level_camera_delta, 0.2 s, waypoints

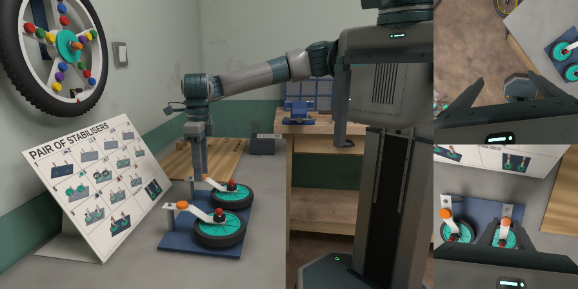R -62 337 808, 0 100 0, 23 0 97, 45. L 244 138 401, 0 100 0, -72 0 70, 128. Base. Camera 442, -1 29 96, 100 4 0

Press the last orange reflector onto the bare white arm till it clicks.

R525432494500500500516 L500500500500500500500 B500500500
